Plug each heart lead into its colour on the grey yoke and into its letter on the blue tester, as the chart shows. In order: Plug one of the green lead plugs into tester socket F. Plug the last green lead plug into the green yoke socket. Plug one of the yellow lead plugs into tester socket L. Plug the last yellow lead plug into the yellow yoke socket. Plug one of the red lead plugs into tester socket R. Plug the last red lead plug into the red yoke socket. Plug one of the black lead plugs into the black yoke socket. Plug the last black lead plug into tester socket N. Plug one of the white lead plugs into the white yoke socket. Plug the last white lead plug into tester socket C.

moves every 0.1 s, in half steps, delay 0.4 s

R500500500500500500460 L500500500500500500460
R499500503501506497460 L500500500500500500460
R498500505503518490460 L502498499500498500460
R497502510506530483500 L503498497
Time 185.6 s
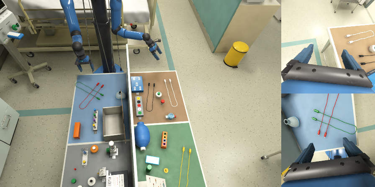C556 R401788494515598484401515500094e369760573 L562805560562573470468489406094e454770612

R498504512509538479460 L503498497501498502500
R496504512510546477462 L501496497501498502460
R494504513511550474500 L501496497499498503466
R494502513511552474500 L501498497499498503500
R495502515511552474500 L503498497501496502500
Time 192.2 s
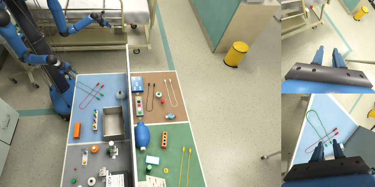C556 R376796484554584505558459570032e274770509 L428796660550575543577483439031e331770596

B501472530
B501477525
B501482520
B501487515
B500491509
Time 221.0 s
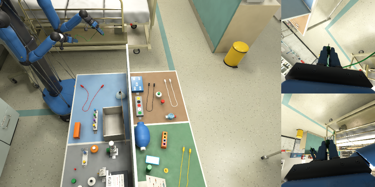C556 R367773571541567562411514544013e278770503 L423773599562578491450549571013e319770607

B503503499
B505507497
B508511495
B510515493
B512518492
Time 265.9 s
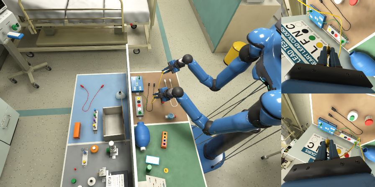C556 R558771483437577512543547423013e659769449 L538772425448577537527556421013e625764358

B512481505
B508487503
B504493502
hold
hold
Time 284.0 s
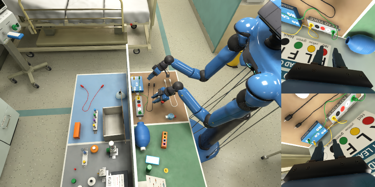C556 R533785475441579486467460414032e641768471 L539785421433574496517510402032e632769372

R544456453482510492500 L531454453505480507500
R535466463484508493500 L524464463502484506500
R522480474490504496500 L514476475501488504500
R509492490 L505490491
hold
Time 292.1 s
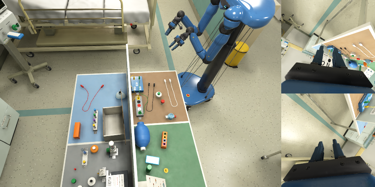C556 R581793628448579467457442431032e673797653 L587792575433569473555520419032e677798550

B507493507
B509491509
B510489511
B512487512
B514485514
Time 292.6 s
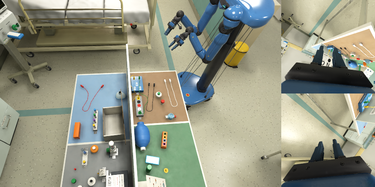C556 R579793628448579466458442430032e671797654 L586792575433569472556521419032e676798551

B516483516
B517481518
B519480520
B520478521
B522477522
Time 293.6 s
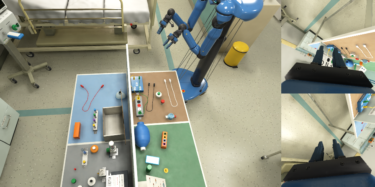C556 R559793631453579460467442425032e648797668 L573791580438569463565521427032e665798567

B531468532
B532467533
B533465534
B535464535
B536463536
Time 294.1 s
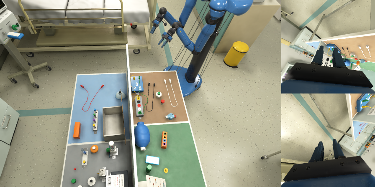C556 R541793632458579455475442422032e626797678 L561791582442569457573521435032e654798579

B537462537
B538461538
B539459540
B540459541
B541458541
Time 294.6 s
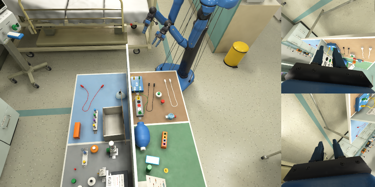C556 R519793630464579450486442420032e598797687 L545791584448569449581521446032e639798593

B541458541
B542457542
B543457543
B544456544
B544455544
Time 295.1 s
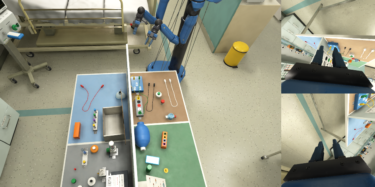C556 R495793624473579445499442418032e564797693 L528791583457569442589521459032e619798606

B544454545
B544454545
B545454545
B546454545
B546454545
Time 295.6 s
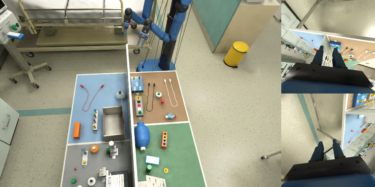C556 R470793614483579441513442419032e527797693 L510792578468569435595521475032e595798617

B545454546
B545454546
B545455545
B545454545
B545454545
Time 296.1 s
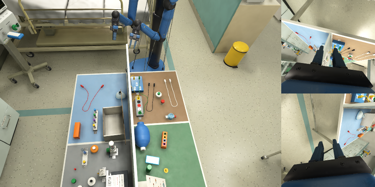C556 R446793599493579439527442423032e488797687 L491791570480569431598520492032e569798624

B545455545
B544455544
B543455543
B543456543
B543457543
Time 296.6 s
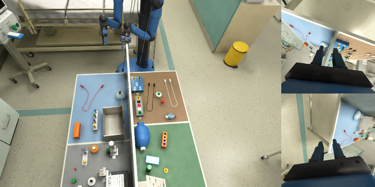C556 R426793579504579438540442429032e451797674 L475791560492569428597521509032e542798626

B542458542
B541458541
B540459540
B539460540
B538461539
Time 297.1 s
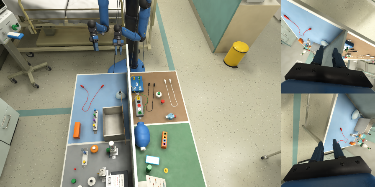C556 R409793558515579440551442437032e418797655 L461791547504569428595520525032e516798623

B537461538
B536462536
B535464535
B534465534
B532466533
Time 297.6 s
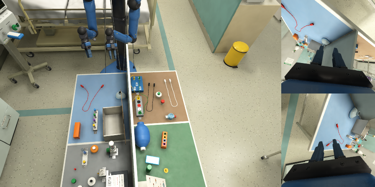C556 R398793536524579443561442445032e391797633 L451791533516569429589520540032e493798617

B531467532
B530469531
B529471529
B527472527
B525473526
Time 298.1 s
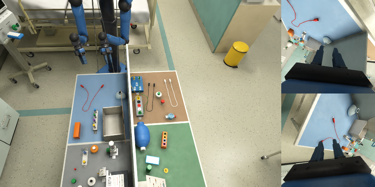C556 R390793515531579447567442454032e371797610 L444792520525569432583520551032e474798609

B524474525
B522476523
B521478521
B519480520
B518481518
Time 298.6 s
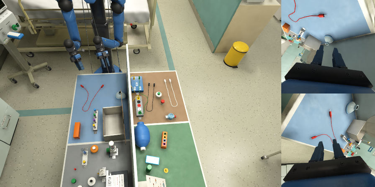C556 R387793498537579451572442462032e357797590 L439792508532569435577520560032e459798600

B516483516
B514485514
B512487513
B511488512
B509490510
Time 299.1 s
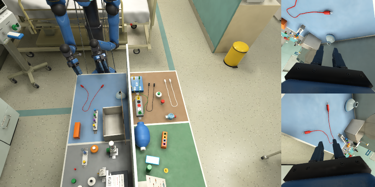C556 R385793486540579453575442467032e348797574 L437792500537569438572520566032e449798592

B507492507
B505494505
B504496504
B502498503
hold
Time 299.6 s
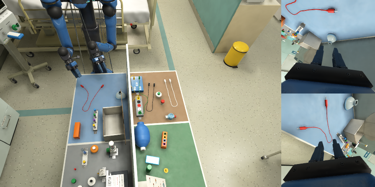C556 R385793479543579455576442471032e343797565 L436792495540569440569520569032e443798588

hold
hold
hold
hold
R515510494510496498500 L501502497501500502500
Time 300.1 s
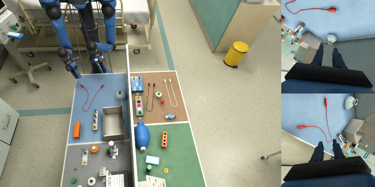C556 R385793477543579456576442472032e342797562 L436792494541569440569520570032e442798586

R532524489522492496500 L502502495500502506500
R548534485533490491500 L505502491501502508500
R557542482541488490500 L504504490502502510500
R564546481546486490500 L504504490502502510500
R569550483548486490500 L506504489500502511500
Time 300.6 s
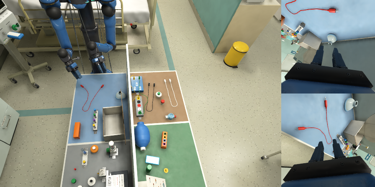C556 R387794476545580461576443470032e343797561 L436792494540570440568521570032e442798586

R571552485551488493500 L506506487501504513500
R572550486552488495500 L506506487501504514500
R564542494547488499500 L507504486501504514500
R556536499544490502500 L507504486501504513500
R545530506541492505500 L506504489501504513500
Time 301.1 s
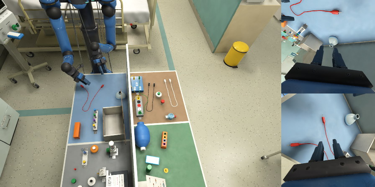C556 R405808472554584502576452457032e349791542 L437793491531574440568527568032e442798585

R533526513538492509500 L506504489501504513500
R524524518536490509500 L506502489501504513500
R511522523533490513500 L506504487501504514500
R498520527527492515500 L507506484500504517500
R492516523520494513500 L507506486502504516500
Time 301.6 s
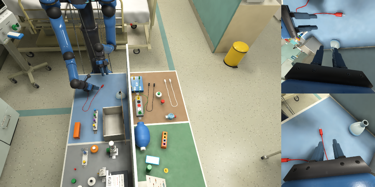C556 R420818471551574543581475448032e359777522 L439794487519578440566535566032e443798584

R491510516512494508500 L506504489501504514500
R493506509506496504500 L505504491501504513500
R498504505 L505502491503502512500
R501500502501500502500 L505502491502502510500
L504504494502502510500
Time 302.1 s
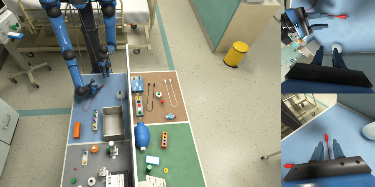C556 R422823477539565566587498451032e368760509 L441796483505580441563544564032e443798581

L504504494503502507500
R498500501 L502502495502502506500
R498500501 L501500497501502504500
hold
hold
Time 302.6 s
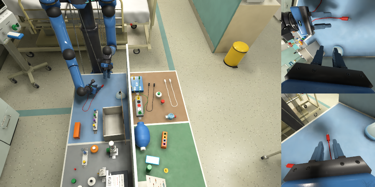C556 R421824478537564567588500452032e369756506 L442797481495581442559549564032e445798579

R505512513
R512524525
R517530532
R518532534
R514528531
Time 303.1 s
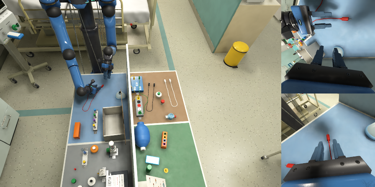C556 R421824478537564567588500452032e369756506 L443797480492582443559550564032e445797577

R511520522
R508514514
R506512509
hold
hold
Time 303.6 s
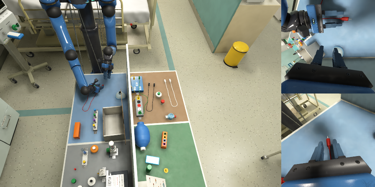C556 R425832487537564567588500452032e370764513 L443797480492582443559550564032e445797577

R501502502498498501468
hold
R500502500500500500500 L500500500
hold
hold
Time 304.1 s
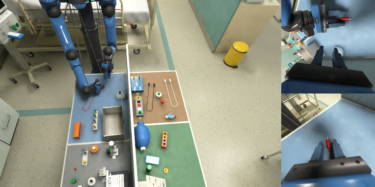C556 R426834488537564567588500452032e371764514 L443797480492582443559550564032e445797577

hold
hold
hold
hold
hold
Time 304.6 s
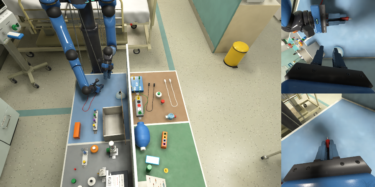C556 R426834488536564567588500452013e371764513 L442797480492582443559550564032e445797577

R502482499
R501462497499504496500
R497454488493512483500
R491452478489522472500
R477450475483526468500
R467448477476526471500
R460442475471524475500 L491502499501500504500
R454430471465520482500 L472508494507504512500
